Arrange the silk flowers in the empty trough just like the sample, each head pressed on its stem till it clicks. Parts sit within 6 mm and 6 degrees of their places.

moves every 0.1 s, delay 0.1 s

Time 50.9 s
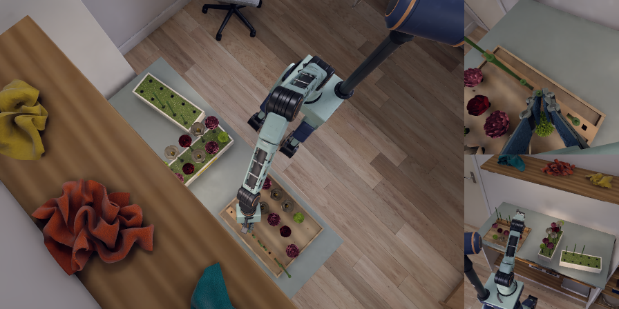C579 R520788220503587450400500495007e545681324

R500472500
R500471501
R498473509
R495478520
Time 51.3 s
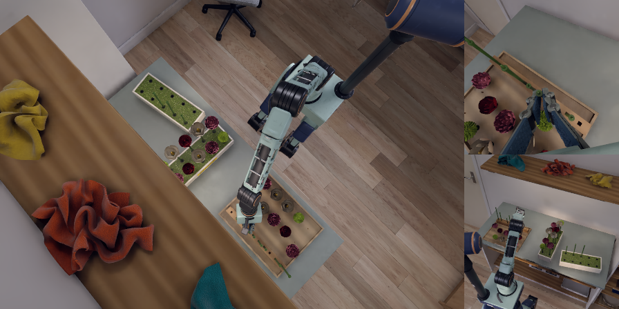C579 R520778220503587450400500495007e548676327

R491476531
R489473539
R487473543
R486473544
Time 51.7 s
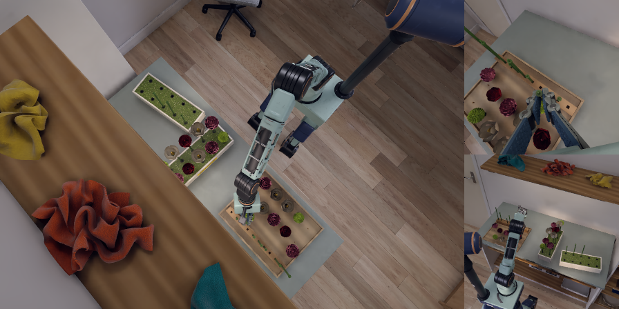C579 R517767233503586450400500495007e549667338

R486474544
R486475545
R485476545
R485477544501499500500
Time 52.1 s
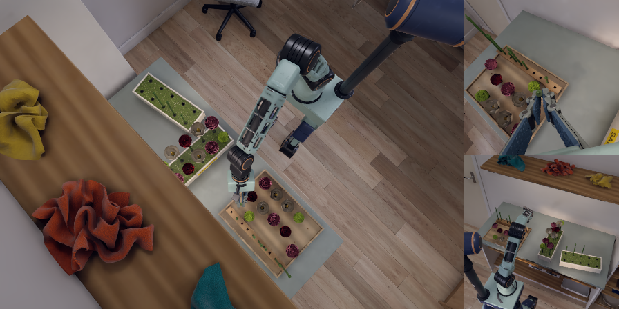C579 R511756252502586450400500495007e553658354

R484478544
R484477545
R484478545
R483479546
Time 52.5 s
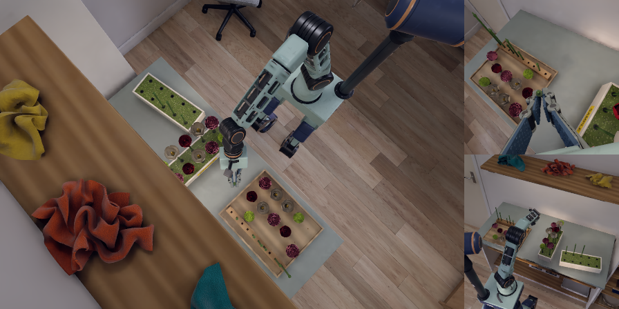C579 R505745272503586450400500495007e559652365

R483480546
R483481546
R482482546
R481483547
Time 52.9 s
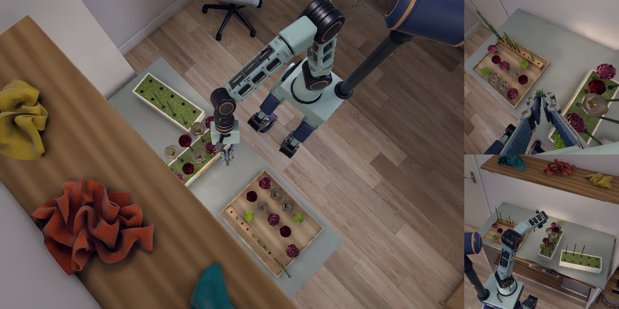C579 R499737290503586450400500494007e566649372

R481484547500502500500
R481486547500505500500
R480489548501507500500
R479491547501508500500
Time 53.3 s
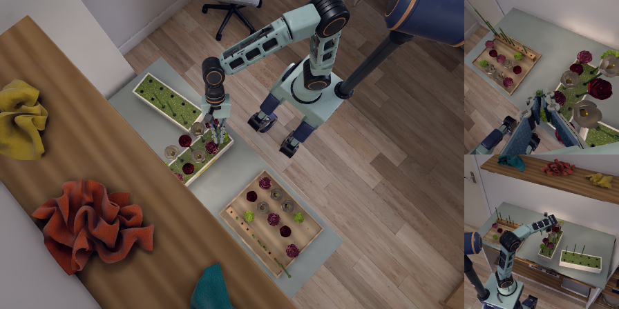C579 R491730310502586449400500497007e570648377

R477494547501509500500
R477497547500511500500
R475503546500513500500
R474508545501514500500
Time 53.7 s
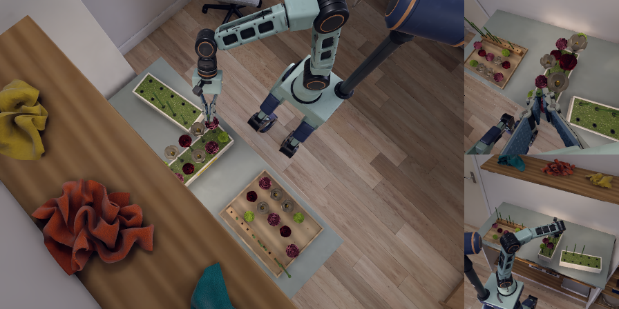C579 R480726334494586450401500512007e570648380

R472514543501515500500
R471519539500516500500
R470526535500516500500
R470531531501516501500
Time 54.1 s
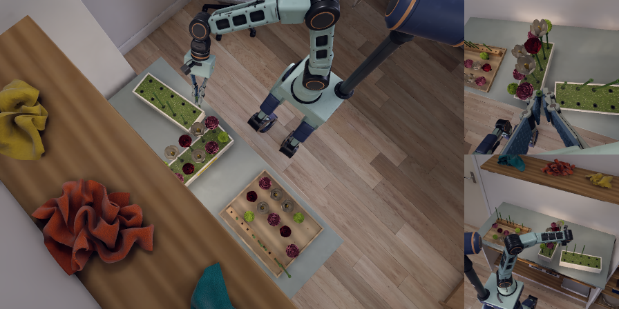C579 R469732353484586453406501534007e565650383

R470534526501515501500
R471537522500515501500
R471542519500515500500
R474542515501514500500
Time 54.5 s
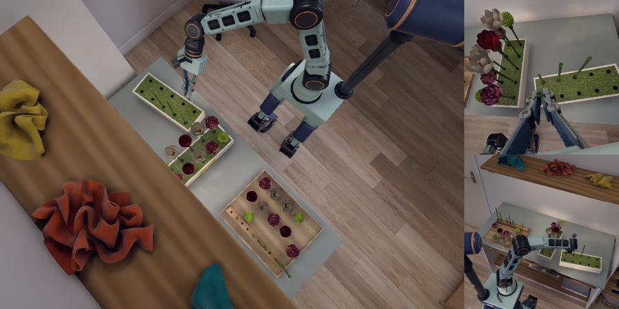C579 R455747365473587458416501554007e555653386

R477542511501512501500
R482539508500510501500
R489530505500508501500
R495520502500506501500
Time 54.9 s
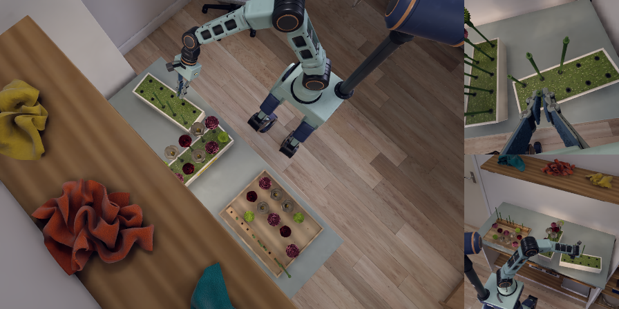C579 R446765371466587464427500569007e544659388

R499509500
R500504499500501500500
hold
hold
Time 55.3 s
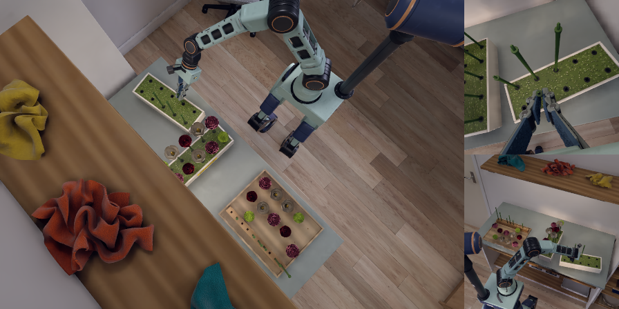C579 R444770372463586466431500573007e542661388

R501504500
R501508500
R501509500
R500507501
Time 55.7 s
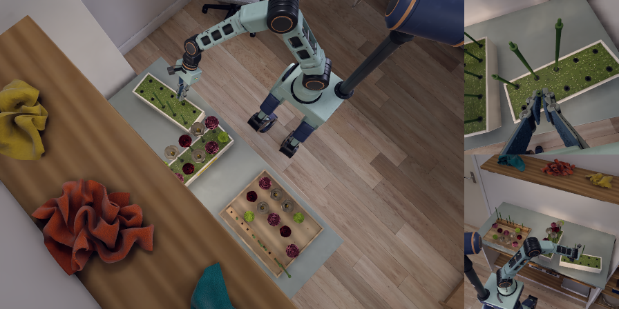C579 R444772371463586466431500573007e541661389

R500508501
R500510500
R500507499
hold
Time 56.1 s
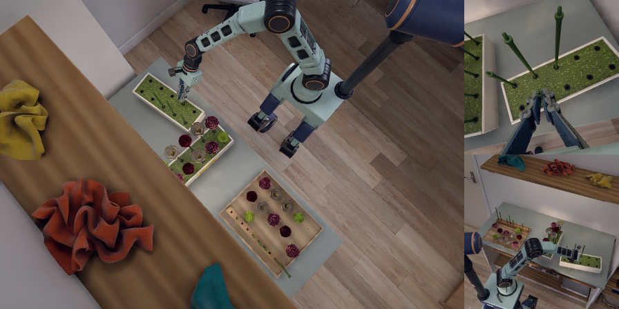C579 R444776372463586466431500573007e540662390

hold
R500500500
hold
R500506500
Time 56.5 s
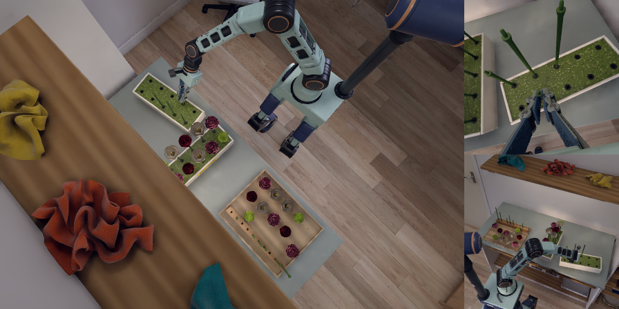C579 R444777372463587466431500573007e539663390

R500515500
R500520500
R500519500
R500514500
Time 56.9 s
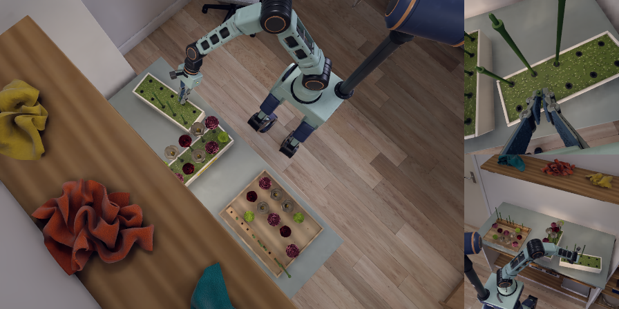C579 R444782372464587466431500573007e537665391

R500509500500500500515
R500505500
hold
hold
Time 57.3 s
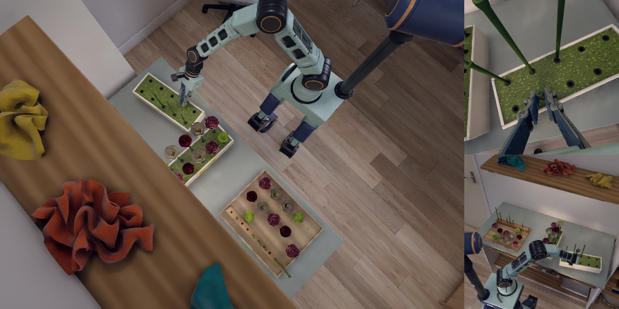C579 R444787372463586465431500573020e535667393

hold
hold
hold
hold
